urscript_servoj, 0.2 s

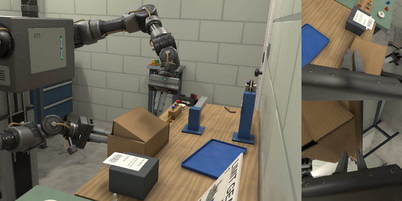R joints 41 43 -102 129 38 -36 -41, 432 -62 46, 68 67 -31, -42 0 -91, 22. L joints 108 13 -127 82 -15 27 -79, 617 -18 178, 5 -65 -76, -98 -18 9, 6. Torso joints 748. Base. Camera 922 -947 482, -33 90 -27, 94 35 4
servoj([0.7128, 0.7467, -1.7810, 2.2577, 0.6634, -0.6251, -0.7099]) # right
rq_move(204) # right
servoj([1.8924, 0.2299, -2.2131, 1.4397, -0.2686, 0.4727, -1.3795]) # left
rq_move(240) # left
set_torso([0.748])
set_base([0.000, 0.000, 0.0000])

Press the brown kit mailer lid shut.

servoj([0.7611, 0.6881, -1.7737, 2.2052, 0.6092, -0.6587, -0.6341]) # right
servoj([1.9252, 0.2425, -2.2119, 1.6067, -0.2752, 0.3011, -1.4807]) # left
rq_move(254) # left
set_torso([0.746])
set_base([0.000, 0.000, 0.0002])
